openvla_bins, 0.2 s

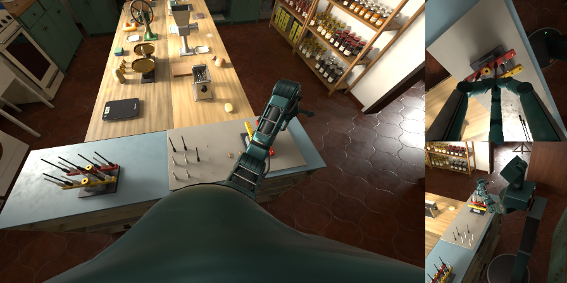R 279 -67 696, 0 53 85, -79 53 -33, 0, tips 0 -9 151, 7 4 152, -6 4 152. Base. Camera 774, 0 -53 -85

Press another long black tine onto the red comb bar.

129 128 128 128 128 128 0 128 126 129 130 130 129 126 129 130 128 128 128
